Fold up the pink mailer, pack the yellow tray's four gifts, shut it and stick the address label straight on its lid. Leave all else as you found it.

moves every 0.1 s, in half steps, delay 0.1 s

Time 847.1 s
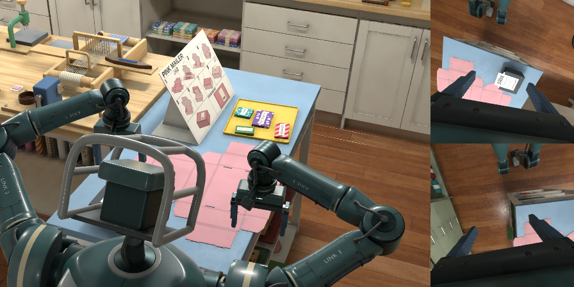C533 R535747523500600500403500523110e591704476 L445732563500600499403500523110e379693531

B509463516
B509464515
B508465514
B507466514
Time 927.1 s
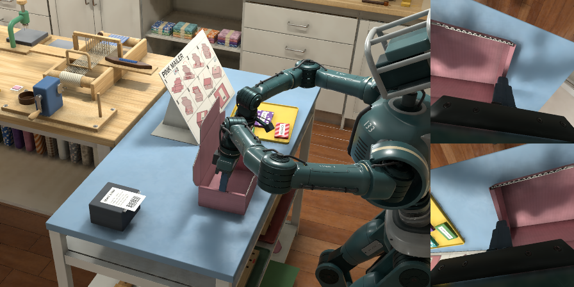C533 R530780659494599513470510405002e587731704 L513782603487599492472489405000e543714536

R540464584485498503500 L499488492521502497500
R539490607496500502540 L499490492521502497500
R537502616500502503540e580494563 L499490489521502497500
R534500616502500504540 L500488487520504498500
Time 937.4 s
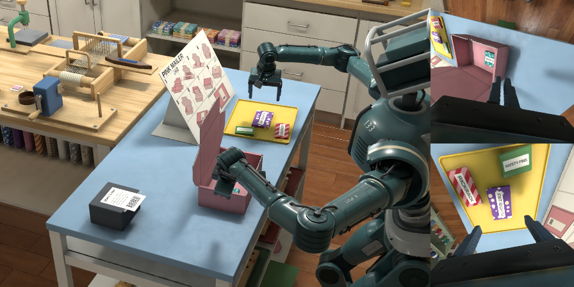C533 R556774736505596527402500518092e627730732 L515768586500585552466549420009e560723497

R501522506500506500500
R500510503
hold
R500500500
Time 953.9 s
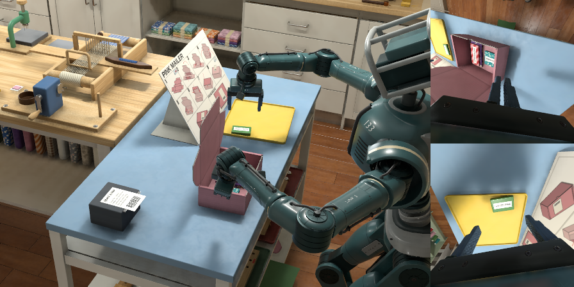C533 R535774715502596527400500507096e605730722 L515768586500585552466549420009e560723497

R496522502502506501500
hold
hold
hold
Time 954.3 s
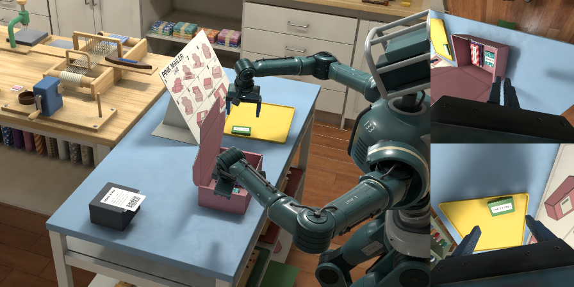C533 R535779716503596527401500514096e605732721 L515768586500585552466549420009e560724497

R498532499500500500494
R495562496
R495568496
R497558497
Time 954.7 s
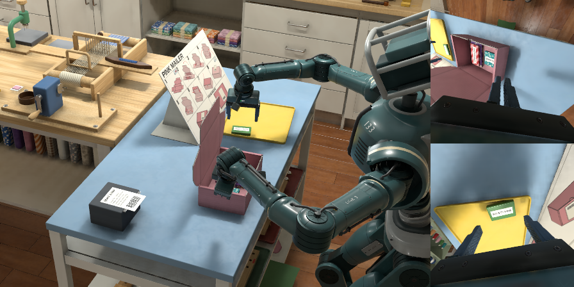C533 R534786715504596527401500514090e604735721 L515768586500585552466549420009e560724497

R497550497
R498544499
R500526500
hold
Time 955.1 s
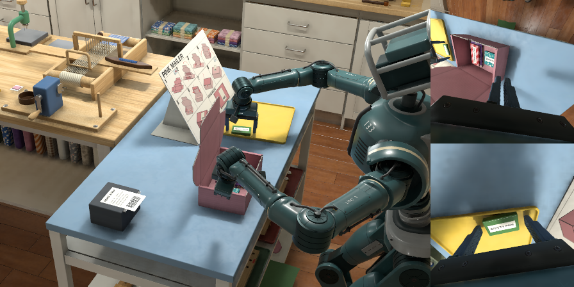C533 R534797715504596528401500514090e604740719 L515768586500585552466549420009e560724497

R500500500500500500462
hold
hold
hold
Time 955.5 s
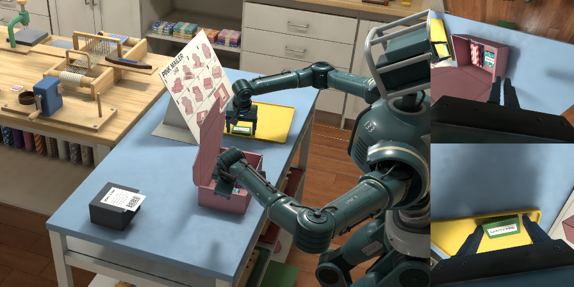C533 R534798715504596528401500514079e604740719 L515768586500585552466549420009e560724497

hold
hold
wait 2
R500460500500498500500
R503424497500492500500e505464509
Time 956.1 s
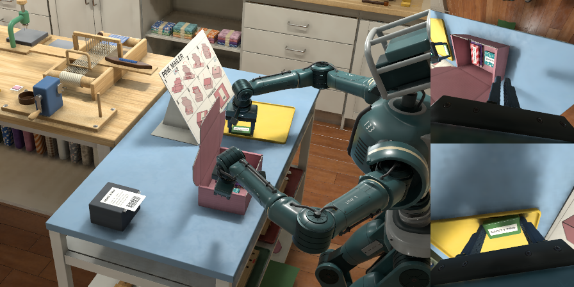C533 R534798715504596528401500514071e604740719 L515768586500585552466549420009e560724497

R509422489500474500500e517462517
R517444483500452500500e526476522
R522458477498436499500e534480525
R524466471498426499500
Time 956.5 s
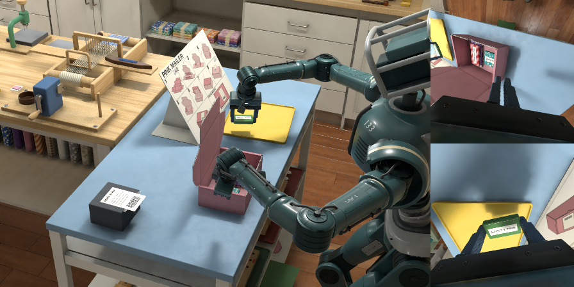C533 R536784713498596528400499493071e607734723 L515769586500585552466549420009e560723497

R525468466500422500500
R523470462500424500500
R517474454500432500500
R510478444500440500500
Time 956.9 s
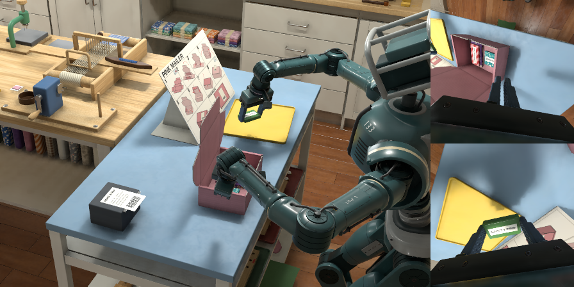C533 R541777705483596522420500440071e616731728 L515768586500585552466549420009e560724497

R500482430500450500500
R492486418498460499500e470488486
R481490407498470499500
R473494397500478500500
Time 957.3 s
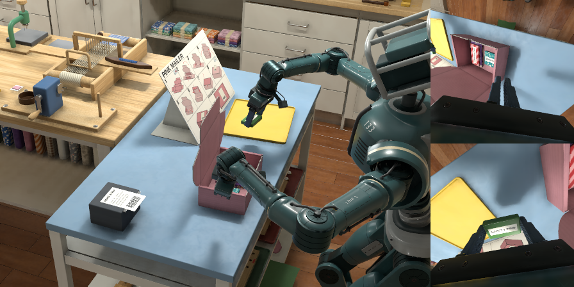C533 R541773691476596514449500414071e614730727 L515768586500585552466549420009e560724497

R468498388500486500500
R465500386500490500500
R463500384500490500500
R463500381499490502500e429496423
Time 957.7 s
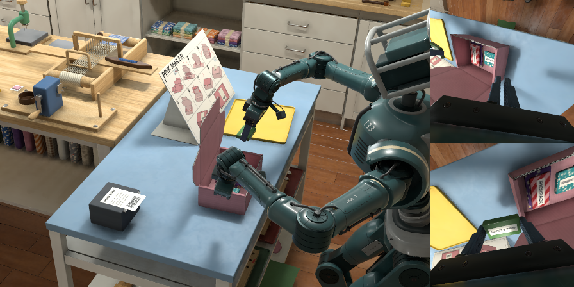C533 R534772667475596511460500408071e598730716 L515768586500585552466549420009e560723497

R463500381499492502500e434490417
R463500381499492502500
R463500384500490500500
R465506391500490500500
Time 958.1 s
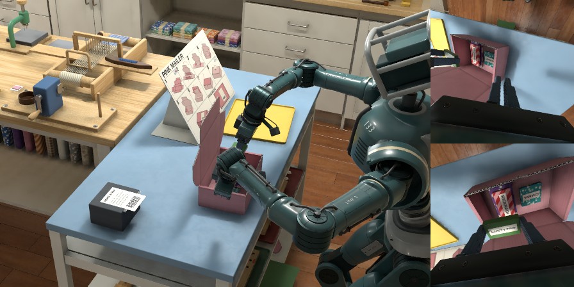C533 R526772641474596509466500406071e582729697 L515769586500585552467549420009e560724497

R472532417499494502500
R478558448
R486576476499498502500
R494580492e500536490
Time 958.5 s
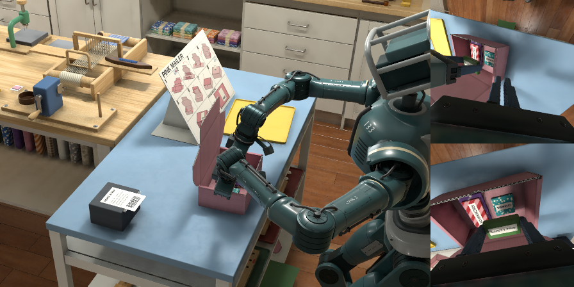C533 R519779623474596508470500404071e575732680 L515768586500585552466549420009e560724497

R497564500e504526501
R500542500
R502526501
R502516501
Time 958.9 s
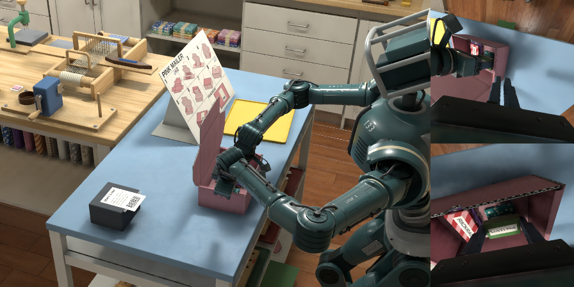C533 R518792621473596508471500404071e576738679 L515768586500585552466549420009e560723497

hold
hold
R500500500
hold
R500500500500500500513
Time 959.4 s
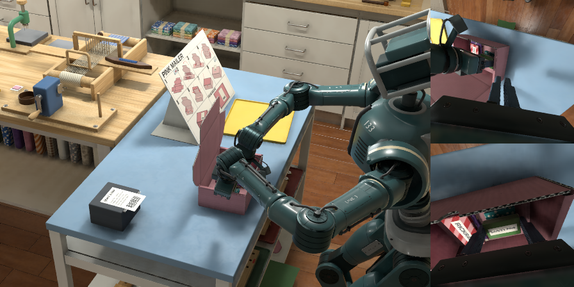C533 R519794622473596508471500404071e576739679 L515768586500585552466549420009e560723497

hold
hold
hold
R500492500
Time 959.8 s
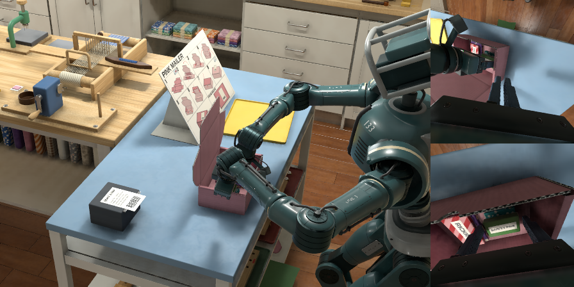C533 R519794622473596508471500404084e576739679 L515768586500585552466549420009e560723497

R503458500
R506418499
R507400504503492500500
R508398512507482498492e500440513
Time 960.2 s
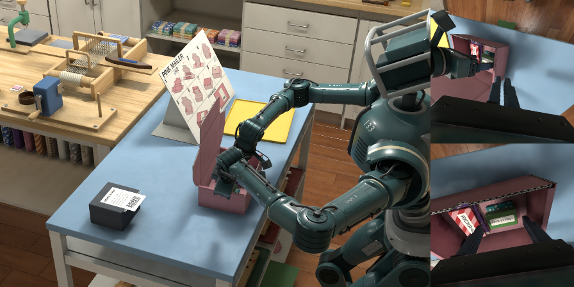C533 R519785621473596507471499404084e575735679 L515768586500585552466549420009e560723497

R512400523510468498500e503438518
R515398533514452496490e510440526
R515398541518438497500e516440534
R516400547521432497492 L500504503503500500500
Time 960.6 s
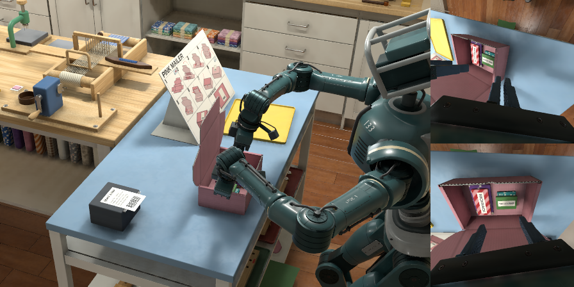C533 R522763626473596508495507400069e576722684 L515768586500585552466549420009e560723497

R517398548522430495500 L498508509507502498500
R517398548522428495489e524440527 L495512512510502498500
R513400547522428495500e532428527 L495516519514502496500
R507406548522430495500e530436520 L495522525521504494500
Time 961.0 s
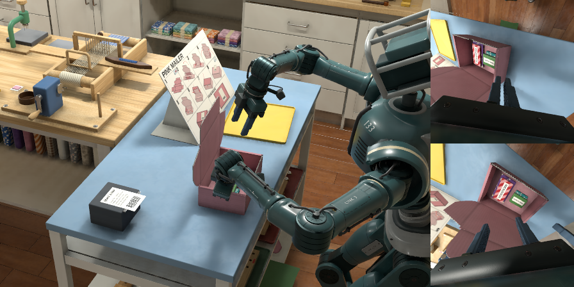C533 R525740636471595509546522414052e581709691 L515770587502583556466553422009e560725497

R488426547519434495500e519458508 L494528529525506492500
R466450545518440494500 L492530532528506492500
R449476541517450496500 L492528532526504493500
R444492534513462497500 L491524526524504493500
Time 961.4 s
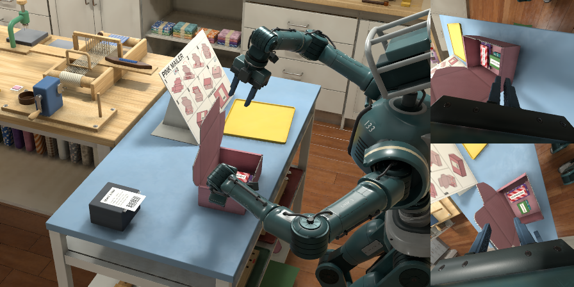C533 R523724647471595508581529450050e586699693 L514776594509572569467568434009e558731499

R454500524508474499500 L495518519517502496500
R469502516506482499500 L498512512511502496500
R485500509 L499504504
R495500503502498501500
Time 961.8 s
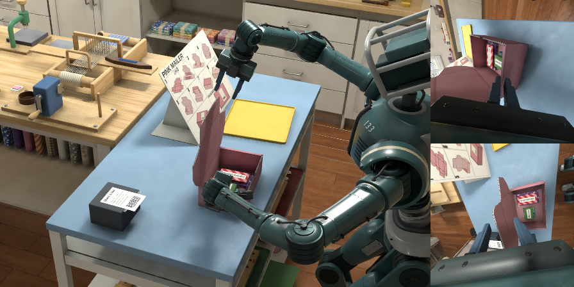C533 R514723652471595509591530471050e584700690 L513780598513561578469577445009e557737501

R500500500
L502500501
R500502500 L502502504
R493520502 L506510515
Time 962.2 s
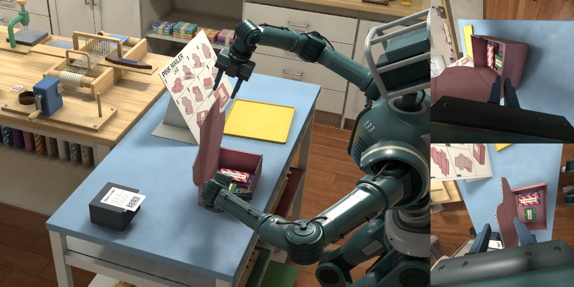C533 R513723653470595509591531472050e584700690 L513780598513561578469578445009e557737501

R486540504500500500494 L508518528
R489548504 L508518528
R493544502 L506514518e495498506
R496542502e501514511 L504514508
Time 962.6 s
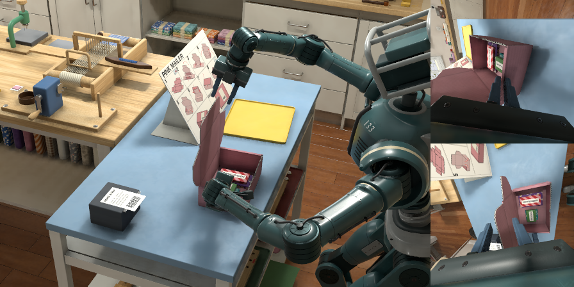C533 R511730653471595509591531473044e583703691 L514783603513561578469577445009e556739503

R497540500500500500486e501514511 L500518503
R500526500 L500518500
R500512500500500503480 L500518500
R500504500
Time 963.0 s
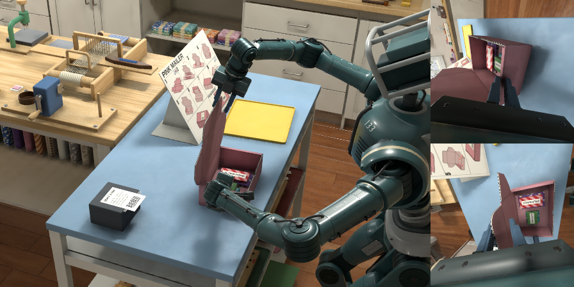C533 R511737653470595509591531473030e583707693 L515784604513560579469578446010e555738504

R503502500500500503479
R501504498500498503500
R500504500502500504500
hold
